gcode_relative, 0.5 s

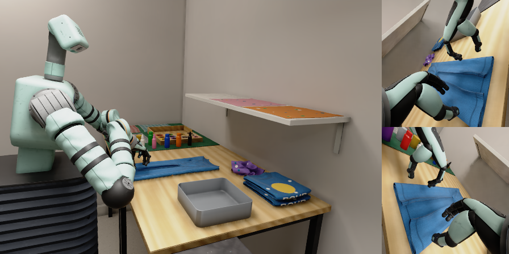R 364 -59 845, 6 3 -100, 89 45 7, 39, tips 12 13 104, 17 65 105, 3 66 105. L 361 65 845, 6 -3 -100, -89 45 -7, 40, tips 13 -13 104, 17 -65 105, 3 -65 105. Base. Camera 157 -1068 1242, 39 90 -22, 92 -39 4

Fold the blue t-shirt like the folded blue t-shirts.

T1 G91 G1 X-20.0 Y5.2 Z-36.3 A0.1 B-0.4 C-1.3 S39.6
T2 G91 G1 X-22.9 Y-4.8 Z-36.8 A-0.1 B0.0 C1.7 S39.7
